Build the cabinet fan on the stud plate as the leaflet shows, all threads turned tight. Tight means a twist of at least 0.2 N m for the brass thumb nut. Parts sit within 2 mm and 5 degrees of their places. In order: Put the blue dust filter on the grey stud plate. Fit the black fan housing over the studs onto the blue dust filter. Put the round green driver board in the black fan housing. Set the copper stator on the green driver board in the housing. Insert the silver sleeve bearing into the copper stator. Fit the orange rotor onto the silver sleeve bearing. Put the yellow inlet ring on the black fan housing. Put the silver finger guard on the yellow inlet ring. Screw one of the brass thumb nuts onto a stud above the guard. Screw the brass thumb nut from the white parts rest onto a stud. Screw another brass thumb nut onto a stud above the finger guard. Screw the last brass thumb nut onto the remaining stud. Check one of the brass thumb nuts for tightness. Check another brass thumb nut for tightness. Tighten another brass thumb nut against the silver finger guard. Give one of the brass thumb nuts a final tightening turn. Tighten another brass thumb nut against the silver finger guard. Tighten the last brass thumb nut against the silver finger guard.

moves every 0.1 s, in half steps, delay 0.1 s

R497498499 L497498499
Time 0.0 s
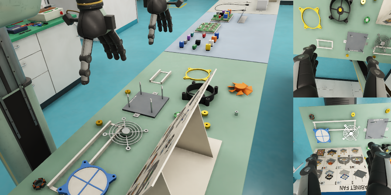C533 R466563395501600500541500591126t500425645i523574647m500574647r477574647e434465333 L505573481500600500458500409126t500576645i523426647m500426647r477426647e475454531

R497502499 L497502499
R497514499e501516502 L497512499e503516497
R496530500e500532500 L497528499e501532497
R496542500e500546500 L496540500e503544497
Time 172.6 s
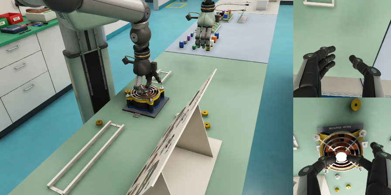C533 R490623459500600500546500589023t500477630i523579645m500518631r477589640e444519411 L561600520500600500548500588036t500528645i523474647m500474646r477474647e561516592

R498504501
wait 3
Rt500504498m500494497
Rt500500501m500499500
Rt500499500m500501500
hold
Rt500498500m500502500
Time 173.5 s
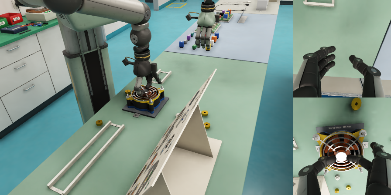C533 R490624459500600500546500589024t500477630i523579645m500519631r477589640e444520411 L561600520500600500548500588036t500528645i523474647m500474646r477474647e561516592

Rt500497500i500507497m500504500r500504497
Rt500495499i500515492m500507499r500507495
Ri500516491r500507495
Rt500498499i500515489r500507494
Ri500508494m500502500r500505495
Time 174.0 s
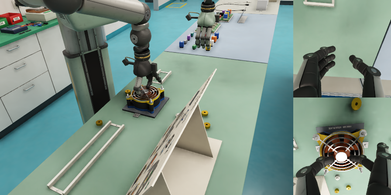C533 R490624459500600500546500589034t500472629i523593637m500525630r477595635e444520411 L561600520500600500548500588036t500528645i523474647m500474646r477474647e561516592

Rr500506494
Ri500504497r500508493
Ri500504496
Ri500504496r500507494
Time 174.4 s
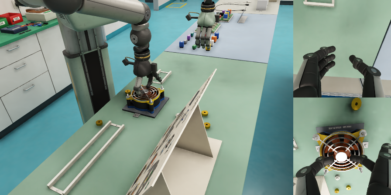C533 R490624459500600500546500589036t500472629i523599633m500526630r477599633e444520411 L561600520500600500548500588036t500528645i523474647m500474646r477474647e561516592

Rr500504496
Rr500502498
hold
R496488500e500484500 L496500491
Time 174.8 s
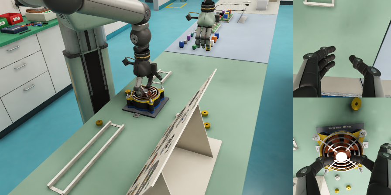C533 R490624459500600500546500589036t500472629i523598633m500526630r477603629e444520411 L561600520500600500548500588036t500528645i523474647m500474646r477474647e561516592

R495468498e494474496 L493502477
R481454486e480468489 L489506453500498500500
R458446470 L485510426
R438450454 L482512408500498500500
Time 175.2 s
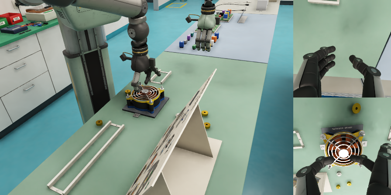C533 R487617457500600500546500589036t500472629i523598633m500526630r477603629e442515410 L560602513500600500548500588036t500528645i523474647m500474646r477474647e563513586

R423468443 L481514400e523468385
R417480439 L480514398498498501500e515472388
R417484439 L482514402
R418484441 L483514404
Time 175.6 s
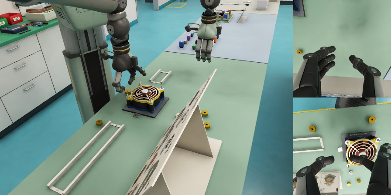C533 R471611444500600500546500589036t500472629i523598633m500526630r477603629e424509400 L555605491499600500546500589036t500528645i523474647m500474646r477474647e568506562

R418484441e395486476 L483514404497498499500
R415484439e387486481 L482516402
R417484439e383490489 L481516400498498501500
R416484437 L482514402498498501500
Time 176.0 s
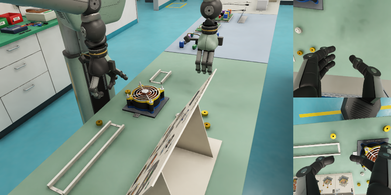C533 R453607431500600500546500589036t500472629i523598633m500526630r477603629e400507394 L552609470500600499545501589036t500528645i523474647m500474646r477474647e567505539

R417484439 L483514404
R418484441 L483516404497498499500
R418484441 L483516404
R420484440 L487526415498498501500
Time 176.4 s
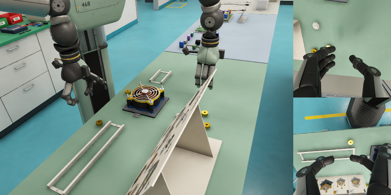C533 R435604418500600500546500589036t500472629i523598633m500526630r477603629e373507396 L547613448499600499544502590036t500528645i523474647m500474646r477474647e561509518

R419484438498500501500e396516536 L490544433e465532430
R420484442e406518540 L494550459e476532451
R421484443e416524543 L498546484e485530469
R434488453e436524534 L499530498
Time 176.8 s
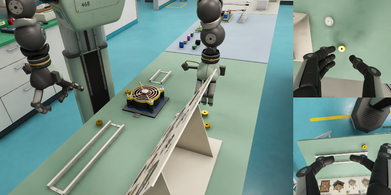C533 R417601404501600500546500589036t500472629i523598633m500526630r477603629e349511404 L545622435499600498543502590036t500528645i523474647m500474646r477474647e554515504

R455494469e461512522 L501512504
R475498482e487500510
L501500504
hold
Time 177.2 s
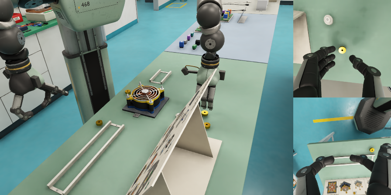C533 R408600398500600500546500589036t500472629i523598633m500526630r477603629e338515410 L545625434499600498543502590036t500528645i523474647m500474646r477474647e553518502

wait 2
R499498503
hold
L503498503
hold
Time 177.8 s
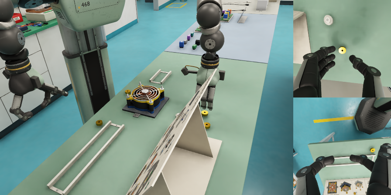C533 R408600397500600500546500589036t500472629i523598633m500526630r477603629e338515410 L545625435499600498544502590036t500528645i523474647m500474646r477474647e553518502

hold
hold
Rt500498502i500503497m500502502r500498501
Rt500490510i500496503m500512511r500492507
Rt500474517i500488508m500529517r500482513
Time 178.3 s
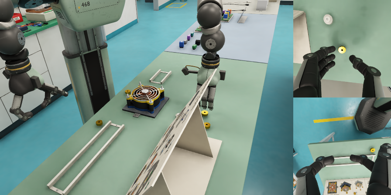C533 R408600397500600500546500589038t500471630i523598633m500527632r477601630e339515410 L545625435499600498543502590036t500528645i523474647m500474646r477474647e553518502

Rt500459515i500481511m500536514r500476515
Rt500463507i500486507m500531506r500479511
Rr500487506
Rt500488498i500500499m500511499
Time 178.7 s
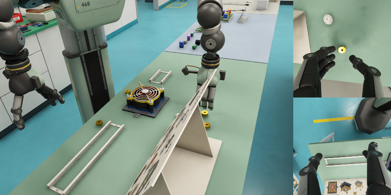C533 R408600397500600500546500589116t500432647i523576648m500566648r477578645e339515410 L545625435499600498543502590036t500528645i523474647m500474646r477474647e553518502

Ri500503497m500506499
Ri500504497
Rt500504500i500498498m500496500r500495501 L500506504499502498500
Rt500508500i500494498m500492500r500492501 L497520503499506498500
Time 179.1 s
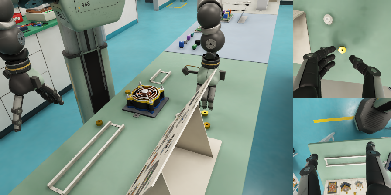C533 R408600397500600500546500589126t500425645i523573649m500573647r477575646e339515410 L545625434499600498544502590036t500528645i523474647m500474646r477474647e553518502

Rt500510500i500491498m500490500r500490500 L497534503498508501500
Rt500510499i500493497m500490499r500490499 L497542503498508501500
Rt500508499i500493498m500490499r500490499 L499540503
Rt500507499i500492499m500490499r500490499 L499530503500502500500
